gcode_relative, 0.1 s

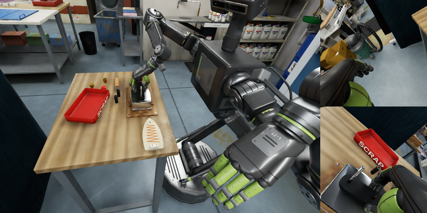R 397 -82 934, 3 0 -100, 100 -2 3, 28, tips 14 26 124, 23 68 125, 5 68 125, -10 43 56, -22 42 51. L 270 480 1099, 1 0 -100, -97 -26 -1, 96, tips 15 12 123, 21 -106 124, 4 -106 125, -13 -107 122, -28 -104 102. Base. Camera 462 596 1406, -20 -73 -65, -98 20 6

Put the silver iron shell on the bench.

T1 G91 G1 X0.0 Y0.0 Z4.9 A0.0 B0.0 C0.0 S12.6
